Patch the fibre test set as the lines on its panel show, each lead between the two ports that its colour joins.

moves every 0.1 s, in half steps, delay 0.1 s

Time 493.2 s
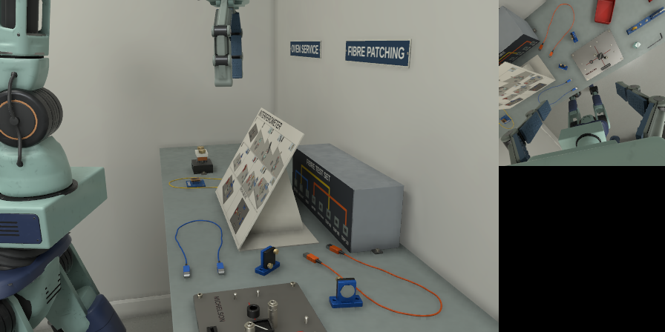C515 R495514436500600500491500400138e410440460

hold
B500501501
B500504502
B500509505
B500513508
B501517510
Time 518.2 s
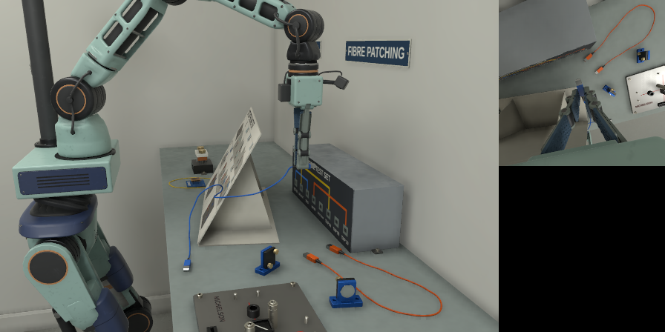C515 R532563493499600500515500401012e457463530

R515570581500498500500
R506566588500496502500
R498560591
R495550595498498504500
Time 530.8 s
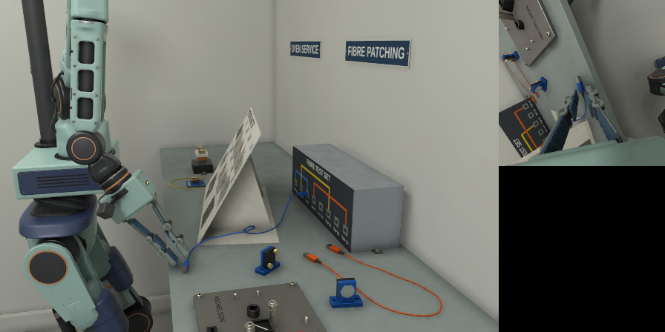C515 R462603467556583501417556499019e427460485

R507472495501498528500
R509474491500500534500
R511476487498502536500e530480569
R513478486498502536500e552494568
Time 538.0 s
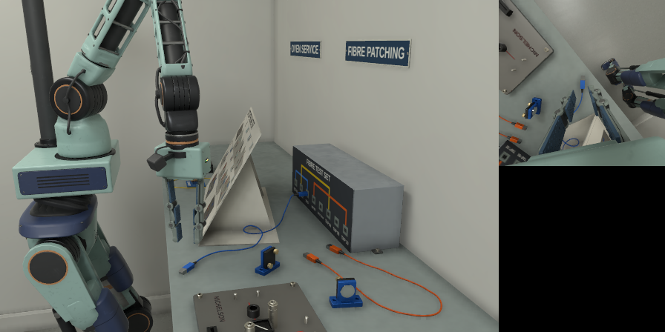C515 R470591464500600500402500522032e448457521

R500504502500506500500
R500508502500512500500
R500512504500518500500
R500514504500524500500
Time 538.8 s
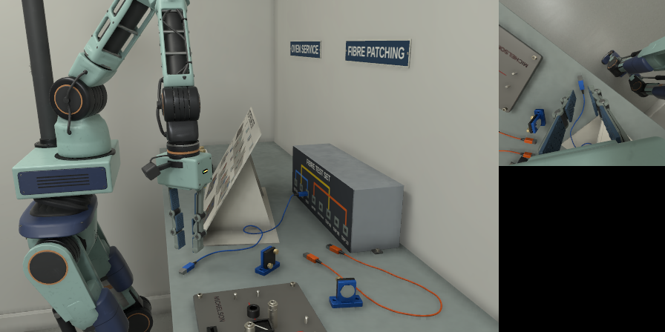C515 R470597465500600500411500546032e453460521

R502540502500508500500
R502538502
R500528500
R500520500
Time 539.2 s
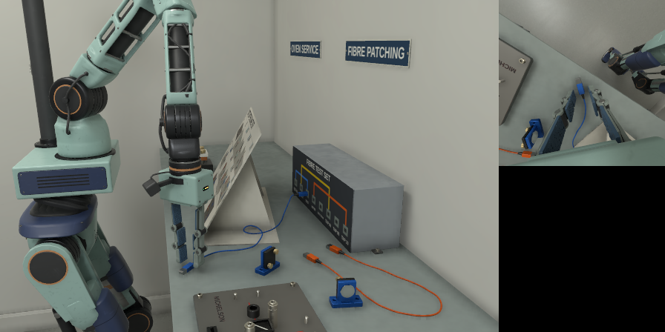C515 R470605465500600500414500551032e457465518

R500510500
hold
hold
R500500500500500500468
hold
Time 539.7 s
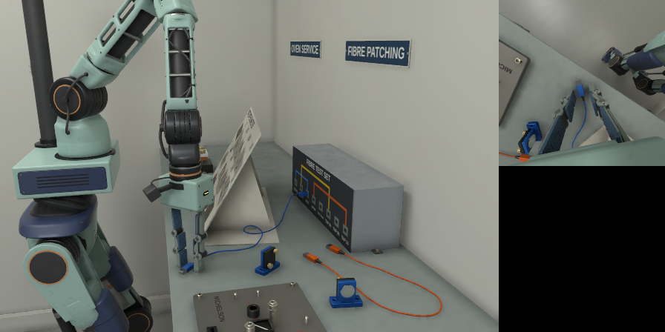C515 R470607465500600500414500550032e458466516

hold
hold
hold
hold
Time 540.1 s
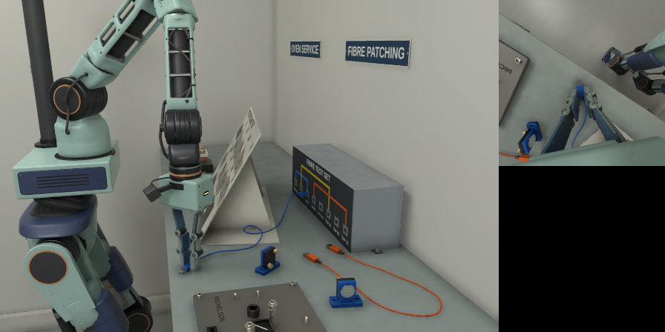C515 R470607465500600500414500550012e458466516

hold
hold
R500486500
R500472500500496500500
R500466500500488500500
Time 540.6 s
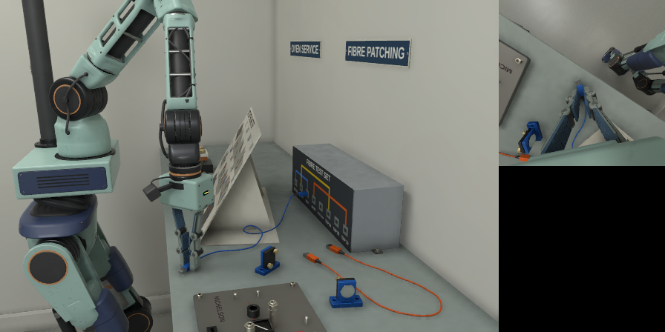C515 R470606465500600500414500550012e458466517

R504466502500480500500
R514460502502472500500
R525452503502466500500
R531452506502464500500
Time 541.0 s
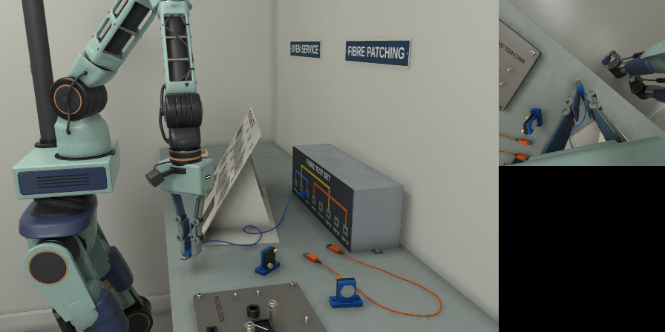C515 R471598466500600500407500538012e453461520

R539458508500464500500
R545462505500462500500
R549468504502462500500e503500510
R551474504502462500500
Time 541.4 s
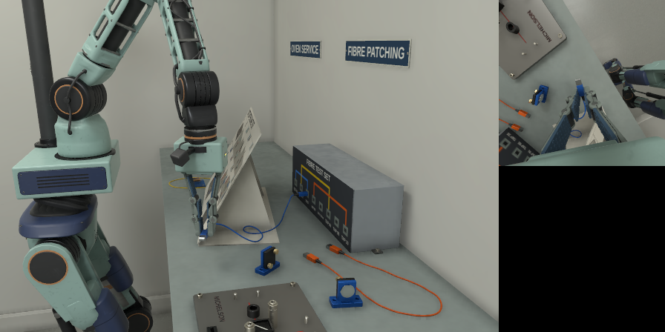C515 R480588467500600501400500510012e450458523

R553478504502462500500
R555480506502464500500
R557482509502464500500
R560482513502462500500
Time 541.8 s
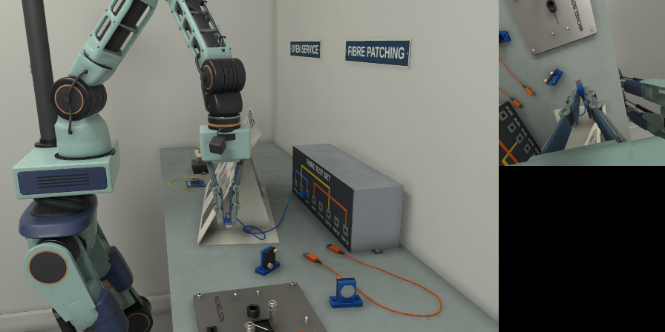C515 R491583468499600502402500481012e452459523

R558484515502462500500
R559484519502462500500
R561484523502462500500
R562488531502464500500
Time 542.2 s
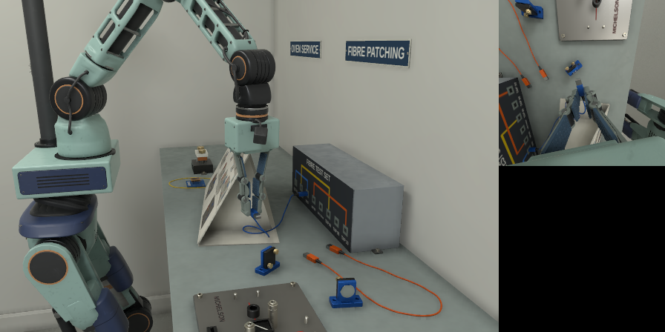C515 R504579471498600504412500453012e455462523

R563492537500462500500
R564496545500462498500
R566502553500462498500
R566508563500462498500
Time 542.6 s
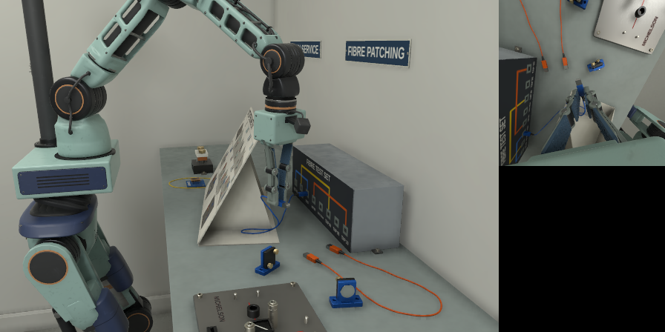C515 R518577479496600503429500430012e459465525

R559512574498464498500
R547514589500464498500
R530516599500464500500
R514516603500468500500
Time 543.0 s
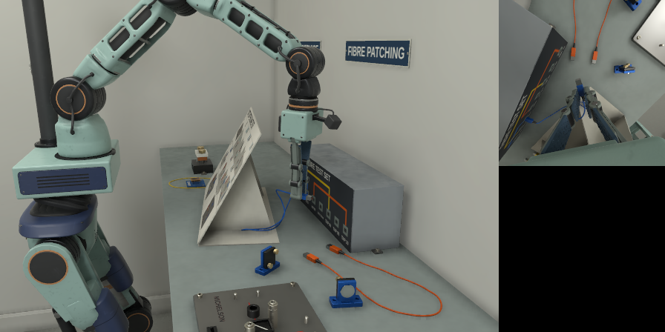C515 R531579496496600502451500413012e464469530

R502514608502470502500
R496510607502472504500
R494512609503474506500
R495512611503476506500
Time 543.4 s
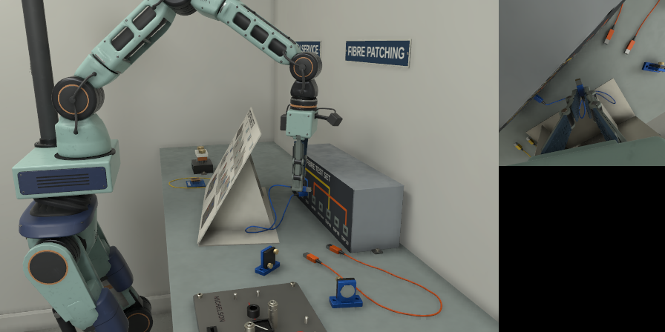C515 R532582519495600501473500404012e463468539

R493514610503476506500e500508550
R492514608502474504500e500510550
R490516608500474504500e499512546
R490518606501474506500
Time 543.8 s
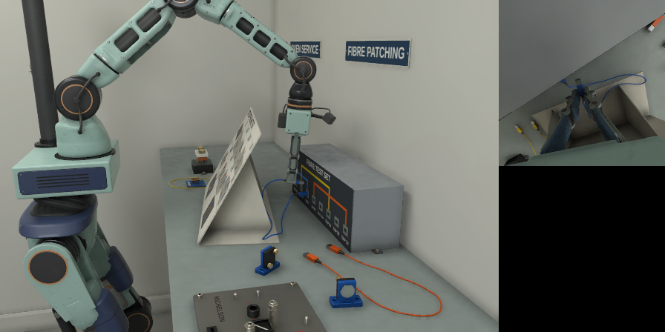C515 R531585543490600501492500400012e463470550

R488520606501474508500
R489522596501476506500
R490522584501480506500
R493518563501486506500
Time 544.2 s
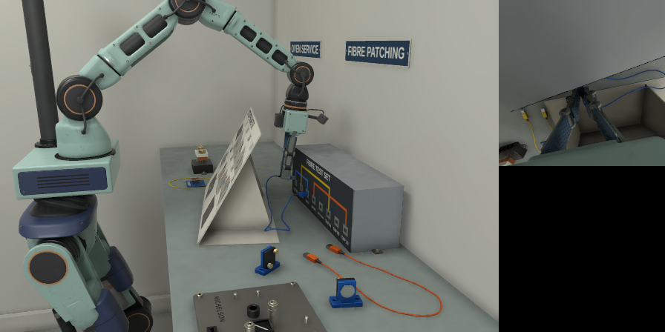C515 R528590566486599498512500401012e463474559

R496514539500490504500
R498508520
hold
hold
